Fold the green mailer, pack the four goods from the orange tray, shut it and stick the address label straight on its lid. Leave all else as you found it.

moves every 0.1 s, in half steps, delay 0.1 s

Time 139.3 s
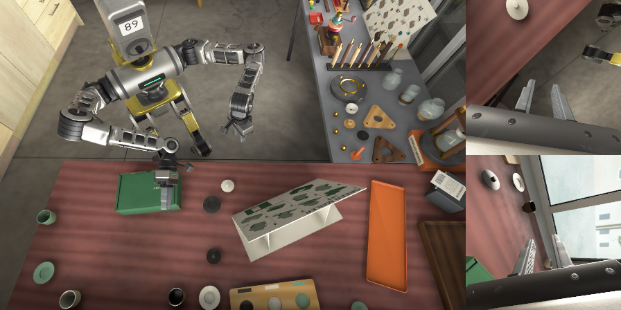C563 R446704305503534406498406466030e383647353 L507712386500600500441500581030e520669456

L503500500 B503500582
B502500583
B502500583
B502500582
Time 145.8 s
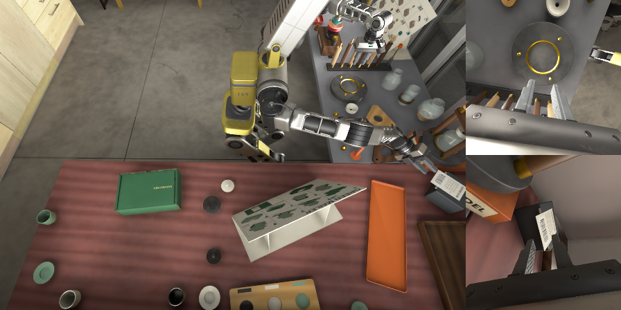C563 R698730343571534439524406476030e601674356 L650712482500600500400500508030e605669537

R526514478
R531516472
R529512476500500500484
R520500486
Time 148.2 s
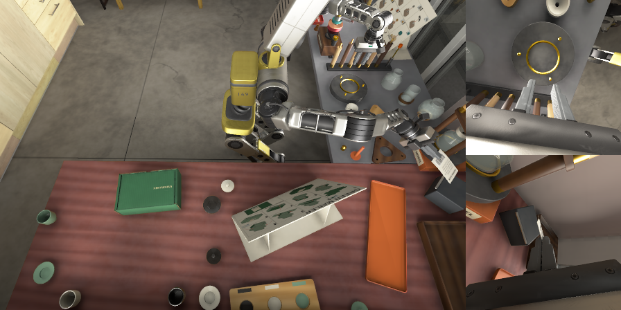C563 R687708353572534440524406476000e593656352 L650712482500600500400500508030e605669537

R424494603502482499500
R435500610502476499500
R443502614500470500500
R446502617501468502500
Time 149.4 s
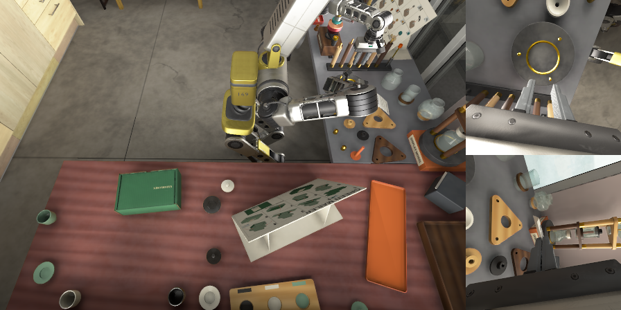C563 R648707427594534499534406496000e595644370 L650712482500600500400500508030e605669536

R489500522
hold
hold
B499500500
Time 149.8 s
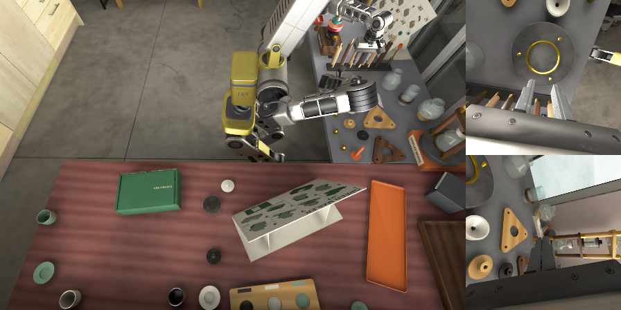C563 R647707430594534502534406497000e595644372 L650712482500600500400500508030e605669536

B495500500
B488500500
B479500500
B471500500
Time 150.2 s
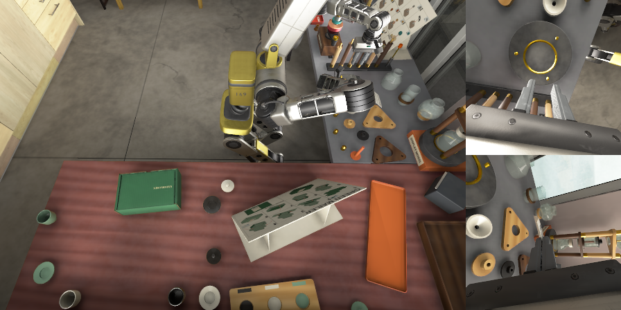C563 R642707430594534502534406497000e590644372 L646713482500600500400500508030e600669537

B463500500
B456500500
B449500500
B443500500
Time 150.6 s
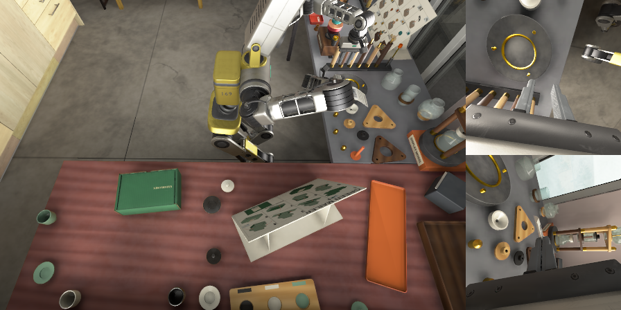C563 R626707431594534502534406497000e577644373 L630713483500600500400500508030e587669538

B439500500
B436500500
B433500500
B431500500
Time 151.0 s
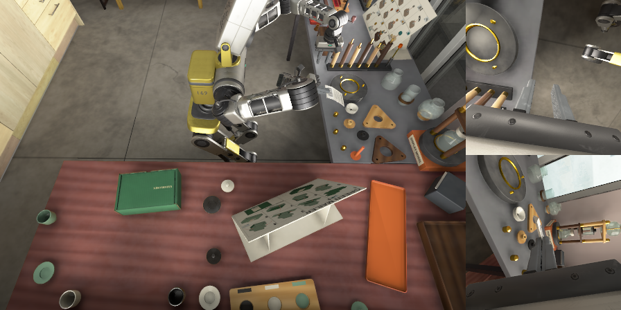C563 R595707434594534502534406497000e544644376 L599713486500600500400500508030e554669541

B430500500
B431500500
B433500500
B435500500
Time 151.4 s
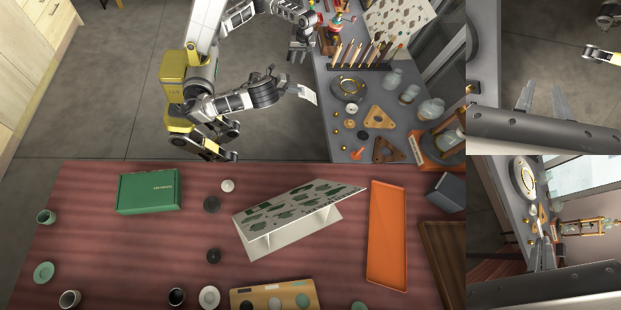C563 R565707436594534502534406497000e513644378 L569712488500600500400500508030e523669543

B439500500
B444500500
B450500500
B456500500
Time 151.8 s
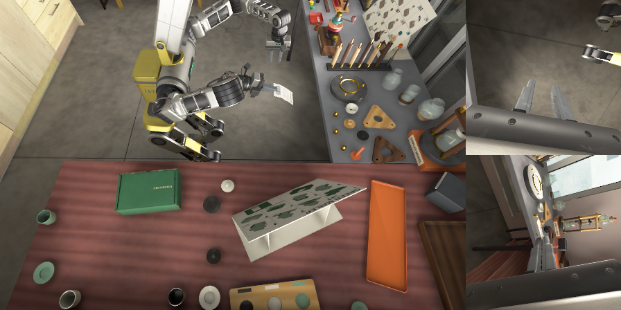C563 R540707438594534502534406497000e488644380 L544712490500600500400500508030e498669545

B462500500
B470500500
B479500500
B488500500
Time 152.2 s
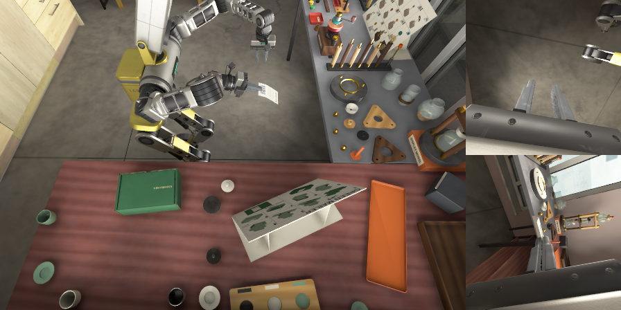C563 R526707439594534502534406497000e475644381 L530712491500600500400500508030e485669546

B495500499
B499500495
B500500489
B499500482
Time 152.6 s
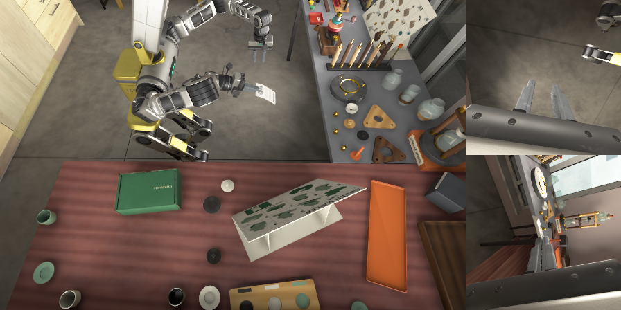C563 R525707437594534500534406497000e472644380 L529712489500600500400500510030e485669545

B498500474
L500500497 B497500466
R500500497 B497500459
B497500453
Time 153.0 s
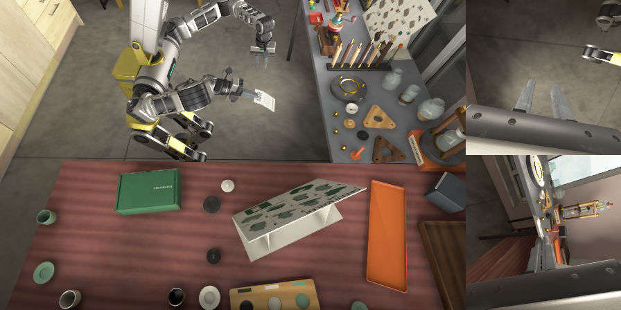C563 R522707426594534491534406493000e464644374 L531712477500600500402500519030e493669536

B497500447
B497500442
B496501437
B496501432
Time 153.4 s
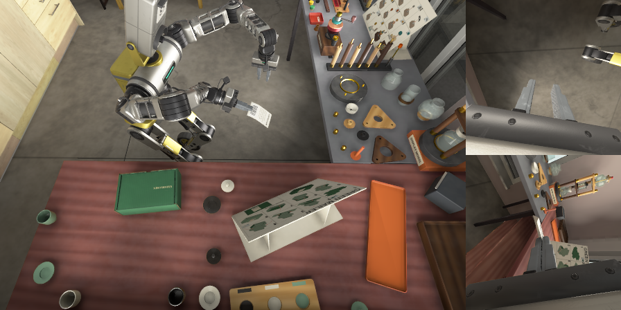C563 R514707406591534475532406487000e447644365 L532713454500600500407500536030e504669520

B495500427
R499500498 L500500497 B495500424
B495500421
B496501419
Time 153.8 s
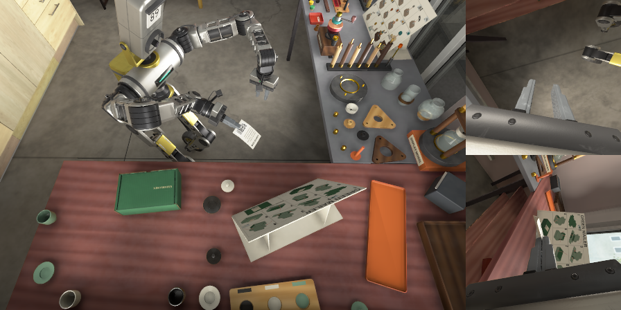C563 R497707382582534455528406481000e424644358 L527712425500600500418500557030e515669495

B496501418
R500500500500502500500 B495500417
B495500417
B495500418
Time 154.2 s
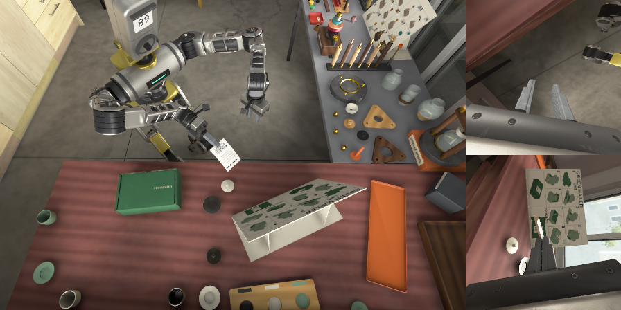C563 R478707364570534437523406475000e404644356 L516713399500600500432500573030e519669474

B495500419
B495500421
B495501423
B496501427
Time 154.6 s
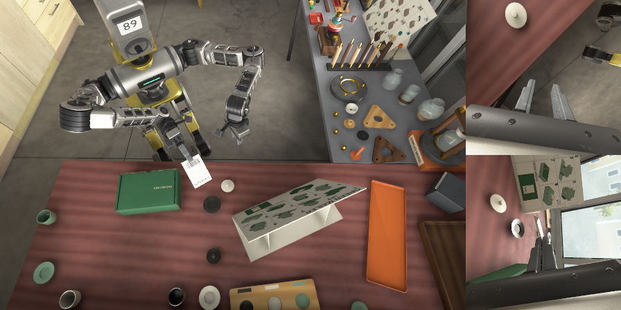C563 R448707348550534420515406469000e372644361 L494712371500600500455500589030e517669439

B496500431
B496500435
R500500500 B496500440
L501500502 B497500445
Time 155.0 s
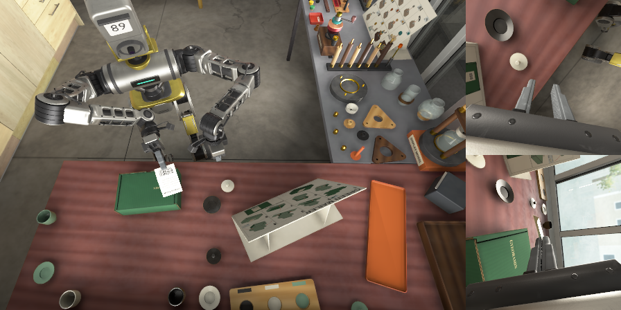C563 R424707341533534412509406467000e352644370 L474712355500600500473500596030e510669417

L501500502 B497500451
B498500458
R501500502 B498500465
R503500500 L503500500 B498500472
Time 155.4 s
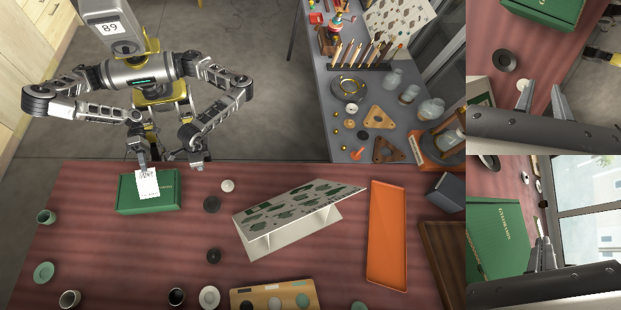C563 R408707340521534408504406466000e341644378 L460712347500600500486500599030e503669403

B498500479
B499500487
R502500499500498500500 L501500502 B500500494
hold
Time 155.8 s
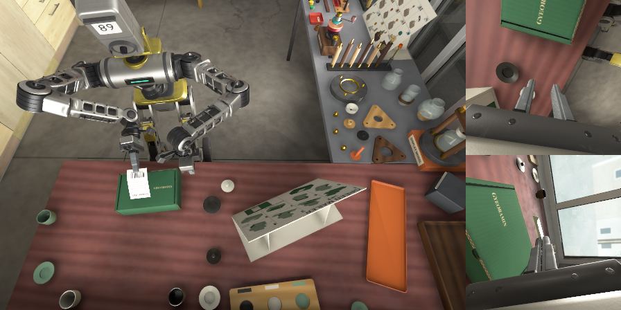C563 R403707340518534408503406466000e337644381 L455712345500600500491500600030e501669399

R500500500
hold
hold
R490542498500502500500
R479582496
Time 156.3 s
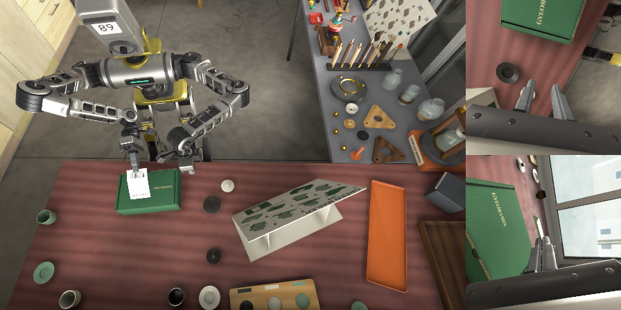C563 R403708340518534408503406466000e338646379 L455712345500600500491500600030e501669399

R484576500500502500500
R494550505
R499536511
R499534514
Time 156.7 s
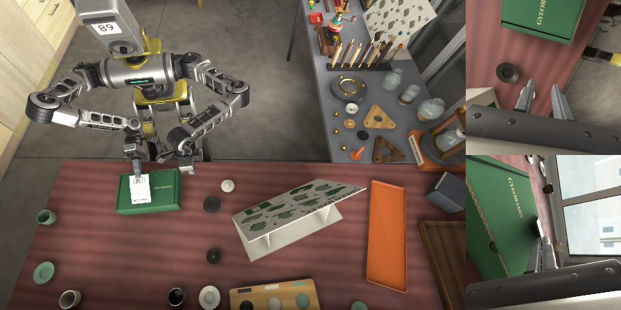C563 R400722340516534407502406466000e341655375 L455712345500600500491500600030e501669399

R499536514
R500534510
R501520504
hold
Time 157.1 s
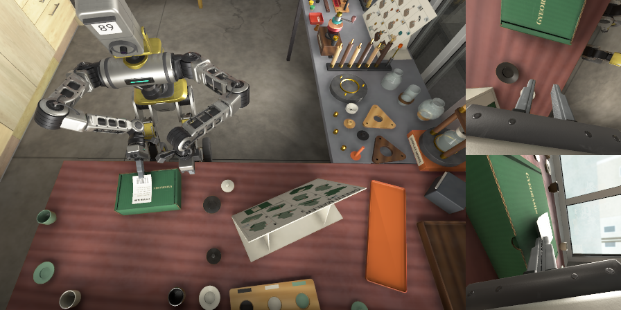C563 R400730342516534407503406466000e345659373 L455712345500600500491500600030e501669399

R500502500
hold
hold
hold
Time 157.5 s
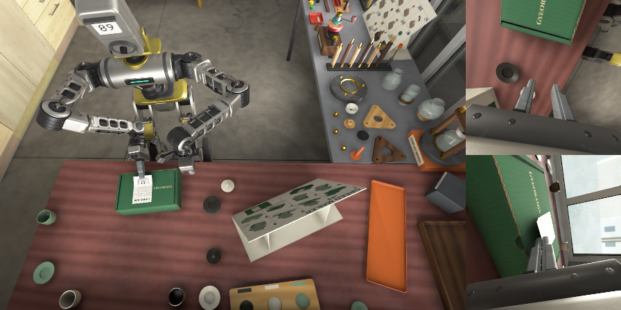C563 R400730343516534407503406466000e345660373 L455712345500600500491500600030e501669399

L467508485
L432516470
L417520465
L420520465
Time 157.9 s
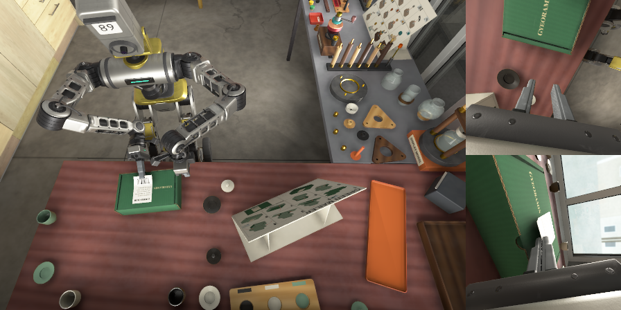C563 R400730343517534407503406466000e345660373 L445715341500600500491500600030e492670392

L421520464
L420520465e424502464
L420520465e419502468
L420518465e415506472
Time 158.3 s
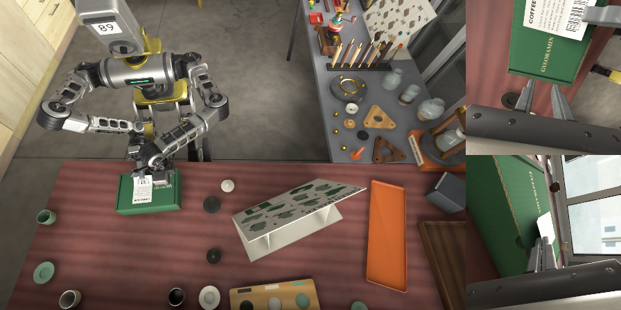C563 R400730343516534407503406466000e345659373 L428719334501600500491500600030e475671384

L419522468e415510479
L419524473
L418526482
L421528489
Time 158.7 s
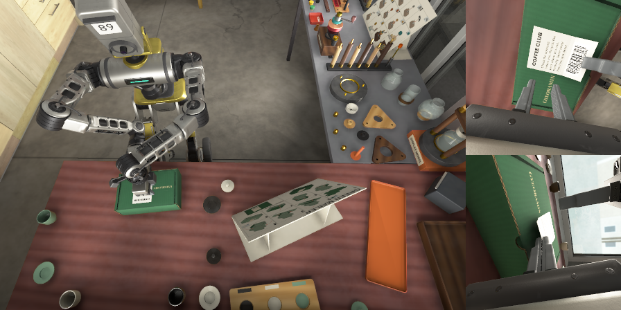C563 R400730343516534407503406466000e345659373 L410724327501600500491500600030e455674380

L452532495
L486532499
L502532499
L502528499
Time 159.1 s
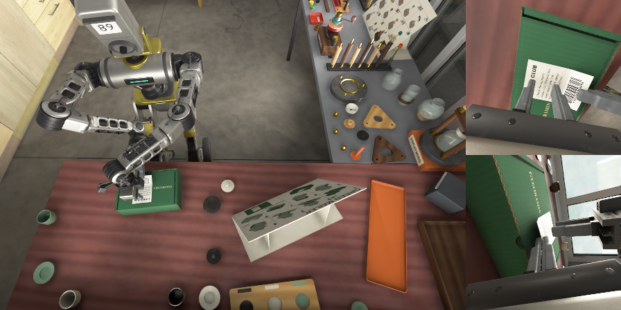C563 R400730343516534407503406466000e345659373 L402731326500600500491500600030e449678380

L500518500
R500498500
hold
hold
R500494500 L500512500492500499500
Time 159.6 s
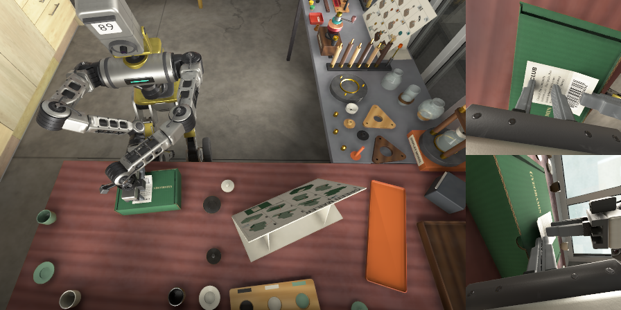C563 R400730343516534408503406466000e345660373 L401732326500600500491500600030e449679380

R500492500500500500513 L500512500486500499500
L500514500489500499500
R500498503
hold
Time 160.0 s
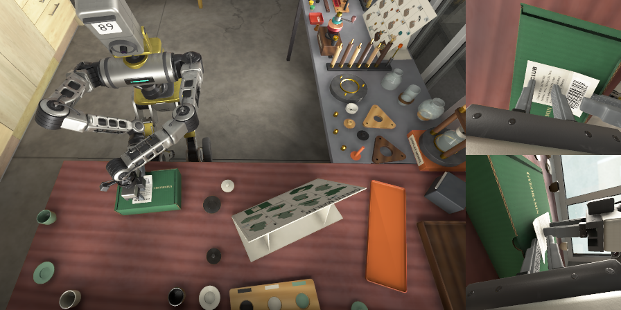C563 R400729342516534408503406465013e344659373 L401732326501600493491507599030e453678380

R499500506
R496496521
R496492537
R496488542e507500502
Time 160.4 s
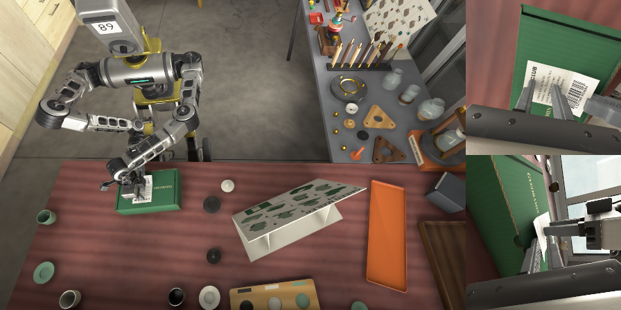C563 R399728346516534407503406466013e345658374 L401732326501600493491507599030e453678380

R496488539e506502501 L500512500e501498502
R496494524 L500492503
L499472511
L496468542
